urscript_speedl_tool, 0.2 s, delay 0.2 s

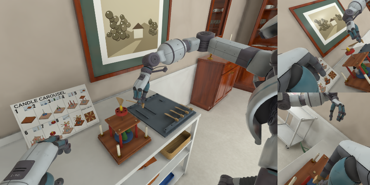R 4 415 657, -5 100 -8, -58 -9 -81, 0, tips 21 44 153, 24 71 155, 8 55 80. L -234 368 243, -7 86 51, 9 51 -85, 62, tips 22 -17 153, 30 -99 154, 6 -99 154. Camera 664, -1 47 88, 100 2 0

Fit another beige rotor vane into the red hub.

speedl(in_tool([-0.135, 0.152, -0.116, -0.01, -0.01, -0.27]), a=5) # right
rq_move(255) # right
set_thumb([0.000, 0.000, 0.000]) # right
set_index([0.000, 0.000, 0.000]) # right
set_middle([0.000, 0.000, 0.000]) # right
speedl(in_tool([0.000, -0.001, 0.000, 0.00, 0.00, 0.00]), a=5) # left
rq_move(123) # left
set_thumb([0.000, 0.000, 0.000]) # left
set_index([0.000, 0.000, 0.000]) # left
set_middle([0.000, 0.000, 0.000]) # left
